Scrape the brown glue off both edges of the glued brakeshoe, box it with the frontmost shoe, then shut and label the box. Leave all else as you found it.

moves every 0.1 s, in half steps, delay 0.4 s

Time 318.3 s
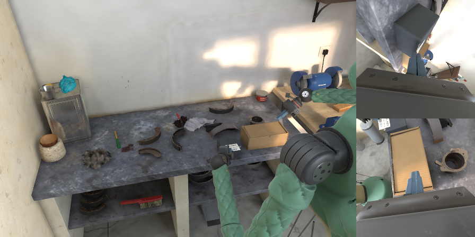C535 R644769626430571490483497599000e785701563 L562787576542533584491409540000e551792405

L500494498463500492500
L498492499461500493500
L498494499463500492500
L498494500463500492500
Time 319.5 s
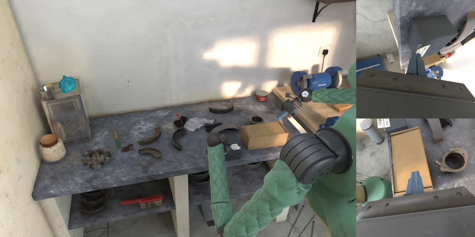C535 R644769626430571490483497599000e785701563 L562784577549572549481454586000e539787430

L500494498487500499500
hold
hold
hold
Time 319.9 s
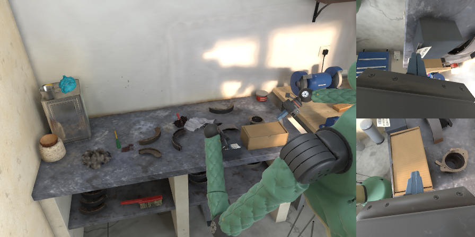C535 R644769626430571490483497599000e785701563 L562783578554579531479477595000e536784442

L498468499
L500436500
L510410508504500501500
R500496498 L529408518511500502500e506490552
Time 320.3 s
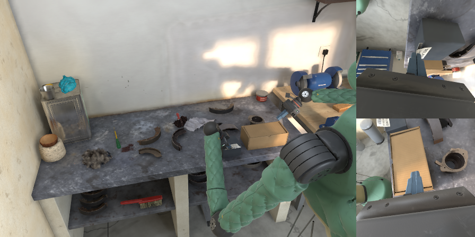C535 R644769626430571490483497599000e786701563 L562783578554580526479483596000e536783445

L558438536522502505500e530500548
L584476552529504510500e546510538
L599496563535504510500
L597500563537502510500
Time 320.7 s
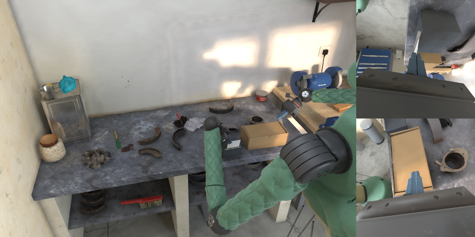C535 R644769626430571490483497599000e786701563 L563772579554580527479482596000e534781449

L597500563537502508500
L602500564536502506500
L599502563538502505500
L599502563538502503500
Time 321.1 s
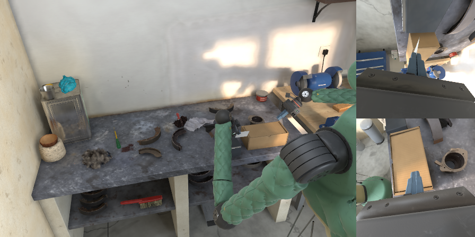C535 R644769626430571490483497599000e786701563 L578764589550577540483463591000e542783456

L596506559535504502500
L587514553531502501500
L557536532
L525552510500500498500
